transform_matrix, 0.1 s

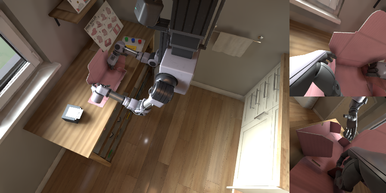R 586 -140 33, 27 6 -96, 15 98 11, 0, tips 14 40 109, 21 53 108, 5 46 60, -12 42 56, -28 40 51. L 556 96 109, -13 -82 -55, -95 -7 32, 96, tips 15 26 116, 27 -119 116, 5 -120 117, -17 -120 113, -43 -114 94. Base. Camera -33 661 1286, 17 -43 -88, -94 -33 -2
right matrix: -0.952 0.145 0.269 0.586 0.168 0.984 0.063 -0.140 -0.256 0.105 -0.961 0.033; gripper: 0.000; thumb: 0.014 0.040 0.109; index: 0.021 0.053 0.108; middle: 0.005 0.046 0.060; ring: -0.012 0.042 0.056; little: -0.028 0.040 0.051
left matrix: 0.300 -0.945 -0.129 0.556 -0.562 -0.065 -0.825 0.096 0.771 0.320 -0.550 0.109; gripper: 0.096; thumb: 0.015 0.026 0.116; index: 0.027 -0.119 0.116; middle: 0.005 -0.120 0.117; ring: -0.017 -0.120 0.113; little: -0.043 -0.114 0.094
base: 0.000 0.000 0.000

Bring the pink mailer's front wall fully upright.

right matrix: -0.956 0.146 0.253 0.582 0.168 0.984 0.067 -0.140 -0.239 0.106 -0.965 0.025; thumb: 0.017 0.050 0.103; index: 0.021 0.046 0.104; middle: 0.005 0.045 0.063; little: -0.027 0.040 0.051
left matrix: 0.320 -0.939 -0.126 0.557 -0.554 -0.077 -0.829 0.095 0.769 0.335 -0.545 0.105; thumb: 0.015 0.027 0.116; middle: 0.005 -0.120 0.116; ring: -0.018 -0.120 0.113
